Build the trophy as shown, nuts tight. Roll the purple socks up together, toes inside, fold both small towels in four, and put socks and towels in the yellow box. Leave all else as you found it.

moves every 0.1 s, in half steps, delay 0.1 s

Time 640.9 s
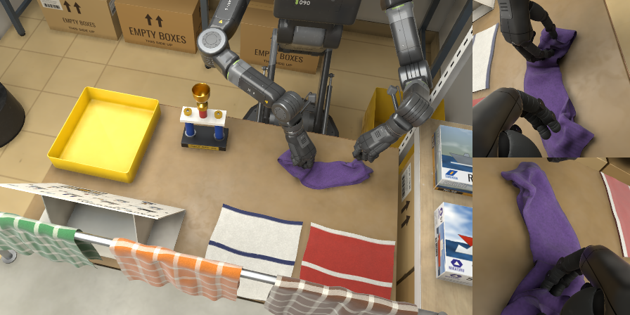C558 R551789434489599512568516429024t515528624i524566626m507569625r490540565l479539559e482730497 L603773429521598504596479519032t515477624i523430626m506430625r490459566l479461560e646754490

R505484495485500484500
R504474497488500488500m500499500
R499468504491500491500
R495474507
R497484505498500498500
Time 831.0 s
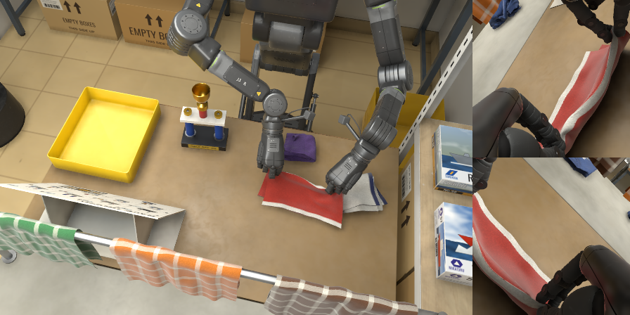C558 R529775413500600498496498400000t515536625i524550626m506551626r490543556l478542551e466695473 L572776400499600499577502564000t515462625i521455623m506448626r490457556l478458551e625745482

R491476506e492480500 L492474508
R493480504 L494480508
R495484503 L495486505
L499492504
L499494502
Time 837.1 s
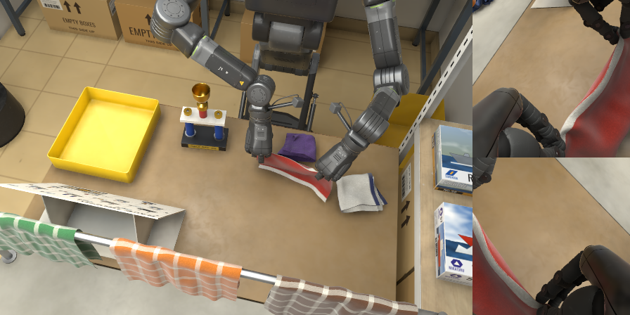C558 R521768423505598521496521402000t515536625i524550626m506550625r490543556l478542551e456686476 L564768408504597522577483562000t515462625i521455623m506448625r490457556l478458551e619742475

R492524475508500498500 L492524475507500496500
R492524475508500498500 L492524475507500496500
R492526475507500496500 L493524473506498499500
R494526477505500497500 L494526477506500499500
R492528477506500499500 L494528477506500499500
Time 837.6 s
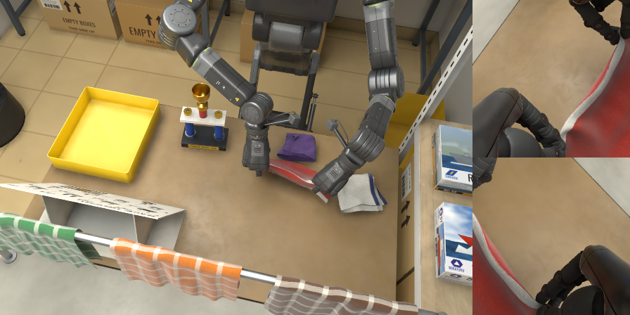C558 R520775416507596528497528404000t515536625i524550626m506550625r490543556l478542551e460692475 L563775401505596529576478561000t515462625i521455623m506448625r490457556l478458551e613739469

R495528479506500499500 L495528479506500499500
R495528479506500499500m499485491 L493528479506500499500
R493528479504500499500 L495528479504500499500
R493530481504500499500 L493528481504500499500
R493528481 L496528483
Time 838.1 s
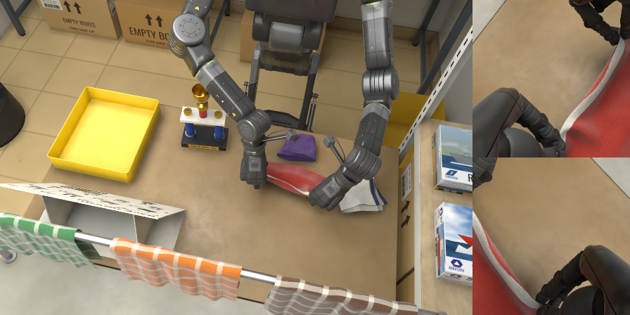C558 R518782410508594533497533406000t515536625i524550625m506550625r490543556l478542551e466698474 L562782395506594534576474559000t515462625i521455623m506448625r490457556l478458551e607734464

R496528484502500500500 L494526483501500498500
R497522486 L497522486
R498518490 L498516490
R497510495 L499512494
R498508499 L497506497
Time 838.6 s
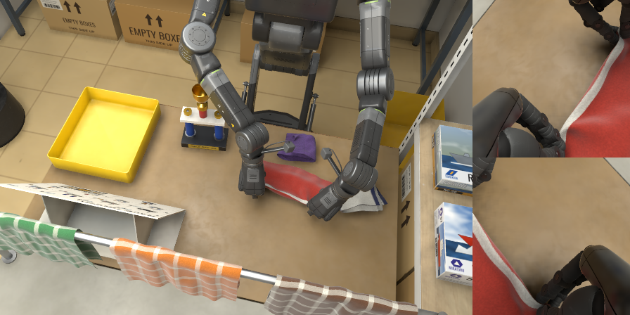C558 R517789406508593535497535406000t515536625i524550625m506550625r490543556l478542551e472704474 L561789392507593536576472558000t515462625i521455623m506449625r490457556l478458551e601730460

hold
hold
hold
R499490504498500500500e498488499 L501492506496500501500
R500484508494500501500 L502484510494500501500
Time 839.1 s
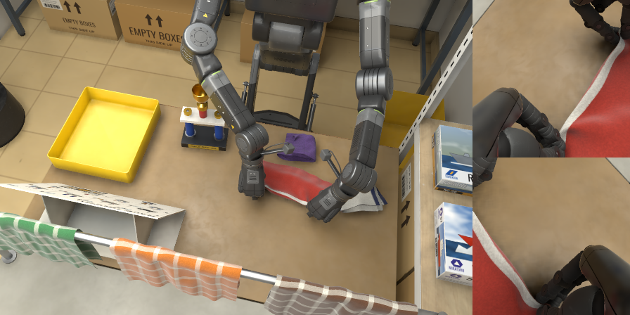C558 R517789406508594534498535406000t515536625i524550625m506550625r490543556l478542551e473705474 L561789391507593535576472559000t515462625i521455623m506448625r490457556l478458551e600729460

R501474514492500502500 L502474516492500502500
R503468522490500502500 L503468520490500502500
R504458524486502503500 L504458524486500503500
R505452528484500504500 L505452528484498504500
R506446532483500504500 L504446532483500504500
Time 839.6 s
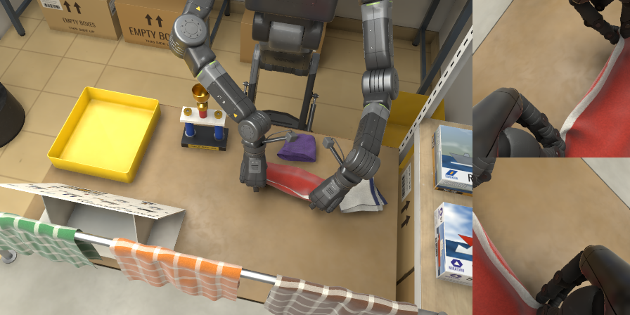C558 R518782409506596526496526404000t515536625i524550626m506550625r490543556l478542551e466698474 L561782394505596526577479561000t515462625i521455623m506448625r490457556l478458551e607735465

R504442534480500503500e464452505 L505444536481500505500
R505442538480500503500 L507442537481500505500
R507444537481500505500 L507444537481500505500
R507444539481500505500 L507444537481500505500
R507446539481500505500 L507446539483500504500
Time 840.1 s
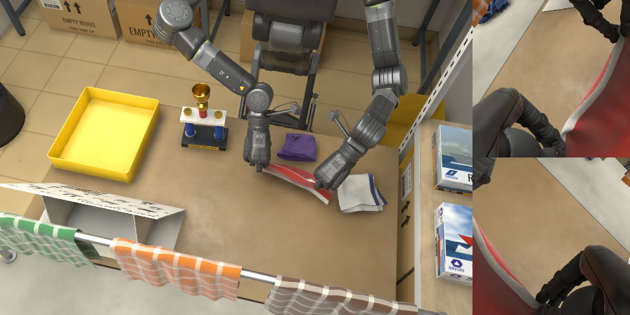C558 R520769417502600509496509400000t515536625i524550626m506551626r490543556l478542551e457687475 L563769402501600509577493564000t515462625i521455623m506448625r490457556l478458551e618742474

R506448542483500504500 L508446541483500504500
R508448541483500504500e487470505 L506448542483500504500
R508450543483500504500e491474504 L508450543483500504500
R508454543484500504500e495474503 L506454544484500504500
R506466544488500503500 L508464541488502503500t505464482
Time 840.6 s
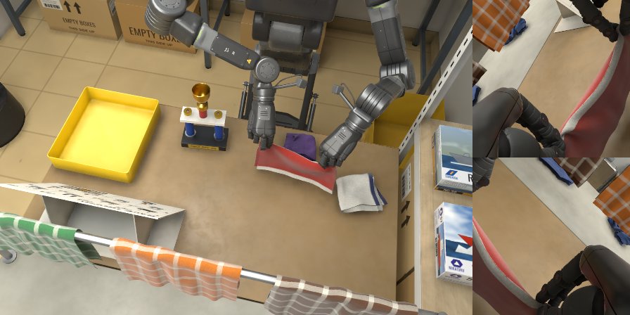C558 R522756427499600493496493400000t515536625i524550626m506551626r490543556l478542551e453680477 L565756412498600493577506564000t514461625i521455623m506448626r490457556l478458551e627745483

R506476540492500502500 L506476540492502502500
R507486535 L507486535
R505492530498500500500 L506492532
R504496524 L503496522
R502498516 L502496516
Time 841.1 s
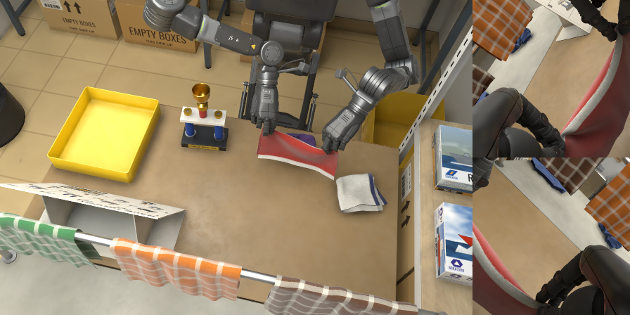C558 R523752435498599487496487401000t515536625i524550626m506551626r490543556l478542551e452678478 L567752420496599488577510563000t514461625i521455623m506448626r490457556l478458551e632746488

R500498510
hold
hold
hold
hold
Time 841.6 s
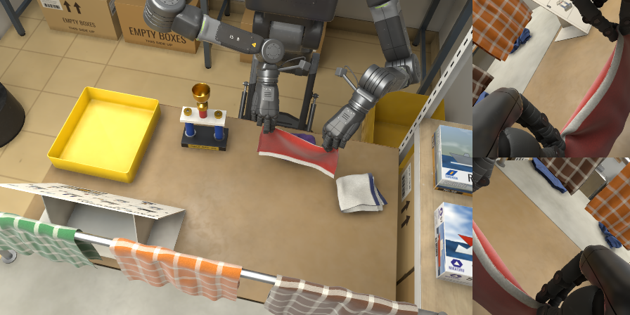C558 R524752436498599488496488401000t515536625i524550626m506551626r490543556l478542551e452679478 L567752421496599489577510563000t514461625i521455623m506448626r490457556l478458551e633746489

hold
hold
hold
hold
hold
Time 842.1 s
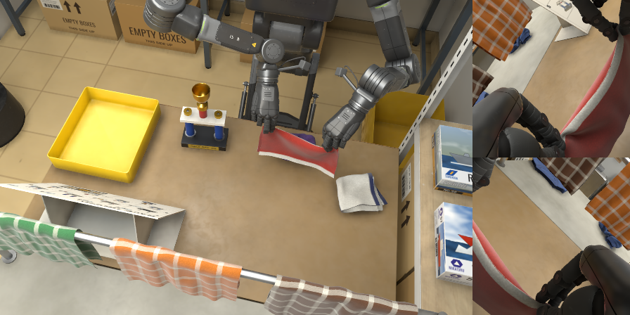C558 R524752436498599488496488401000t515536625i524550626m506551626r490543556l478542551e452679478 L567752421496599489577510563000t514461625i521455623m506448626r490457556l478458551e633746489

L499498502
hold
hold
hold
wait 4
R499506502502500500500 L499504502502500500500
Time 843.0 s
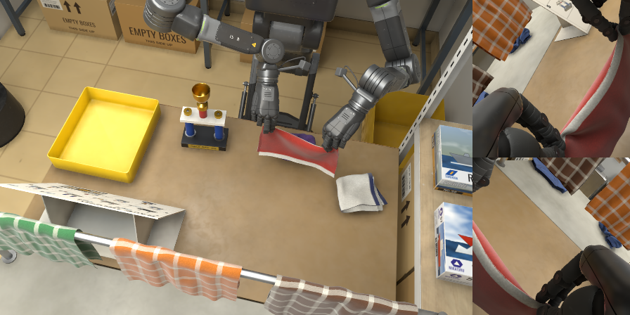C558 R524752436498599488496488401000t515536625i524550626m506551626r490543556l478542551e452679478 L567752421496599489577510563000t514461625i521455623m506448626r490457556l478458551e633746489

R498512500504500499500 L499512502504500499500
R498520499508500498500 L498520500508500498500
R499524496510500498500e502508500 L497524497510500498500
R497526488512500497500e501504498 L497524486512500497500
R494522477512500497500 L494522477512500497500
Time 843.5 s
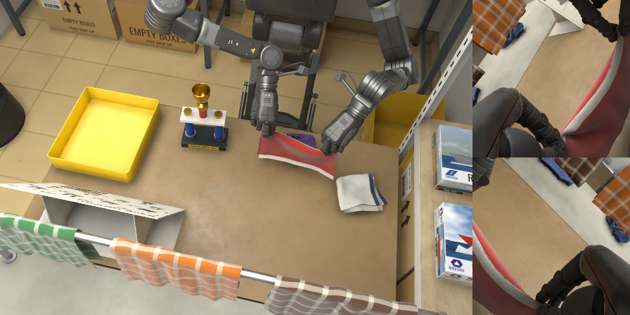C558 R524757435499600493496493400000t515536625i524550626m506551626r490543556l478542551e452680477 L567757421497600495577505563000t515461625i521455623m506448626r490457556l478458551e632746489

R490518467514500497500 L490518467514500497500
R489514462514500497500 L489514462514500497500
R488512460514500497500 L488512460514500497500
R490512459514500497500 L490512459514500497500
R491516461513500495500 L491514461514498497500
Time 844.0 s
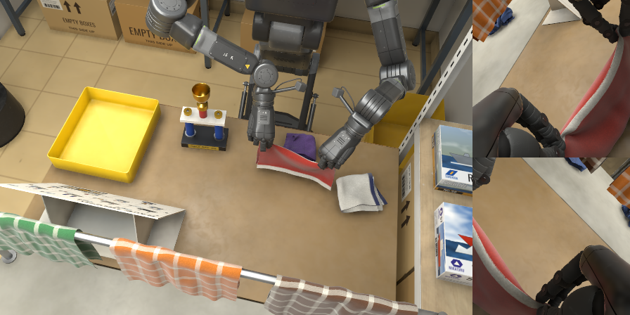C558 R522761427501600506496506400000t515536625i524550626m506551626r490543556l478542551e453682477 L565762412500600507577496563000t515461625i521455623m506448626r490457556l478458551e626744481

R491518463511500495500e511506495 L491518463512498497500
R490524467512500497500 L490524467512500497500
R491528469512500497500 L492528469509500496500
R493532471512500497500 L493530471509500496500
R493530471510500498500 L493530471510500498500
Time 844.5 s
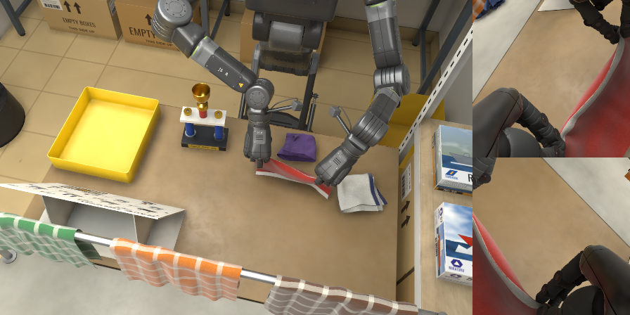C558 R520768418504598517496517402000t515536625i524550626m506550625r490543556l478542551e457685476 L563768403503598518577486563000t515461625i521455623m506448625r490457556l478458551e619740473

R491532473510500498500 L491532473510500498500
R491532473510500498500 L492532475510500498500
R492534475510500498500 L494534475510500498500
R495534479510500498500 L494534477510500498500
R495536481510500498500 L495536479510500498500
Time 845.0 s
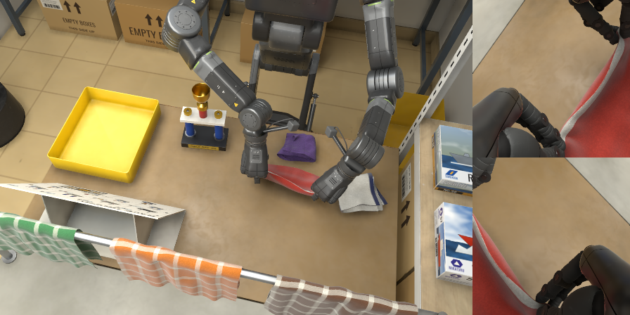C558 R518776411506596526497526404000t515536625i524550626m506550625r490543556l478542551e462692474 L562777396505596527577479561000t515461625i521455623m506449625r490457556l478458551e611736466

R495538479510500498500 L495536479510500498500
R493536479510500498500 L495536479508500498500
R495534481508500498500 L495534481507500496500
R494530485506500499500 L494530485505500497500
R495524489 L495522489504498499500
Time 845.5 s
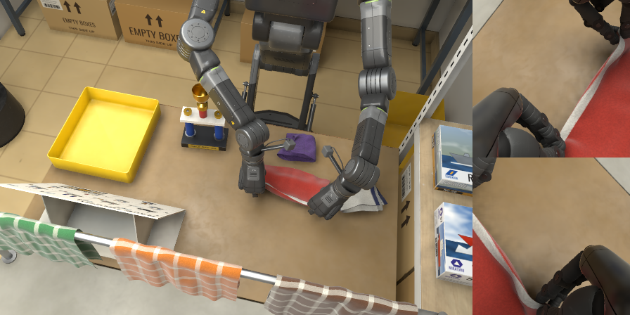C558 R517786406508594534497535406000t515536625i524550626m506550625r490543556l478542551e471701473 L561786391507593535576472559000t515461625i521455623m506449625r490457556l478458551e602729460

R496516493502500500500 L497514495502498500500
R500510498 L498508499
R498504500
hold
hold
